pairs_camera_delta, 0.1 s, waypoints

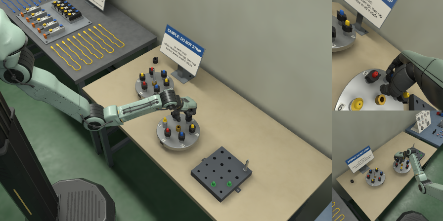R 89 27 1764, 0 66 76, 75 -50 44, 25, tips 19 23 149, 21 83 149, 8 52 90, -13 48 80. Base. Camera 2328, 0 -66 -75

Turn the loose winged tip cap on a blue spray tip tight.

position x=+15 y=+7 z=-6 rotation rx=+0.2 ry=+0.5 rz=-0.1 grip=+3 thumb thumb_x=+0 thumb_y=+0 thumb_z=+0 index index_x=-2 index_y=+7 index_z=+1 middle middle_x=+0 middle_y=+0 middle_z=+0 ring ring_x=+0 ring_y=+0 ring_z=+0
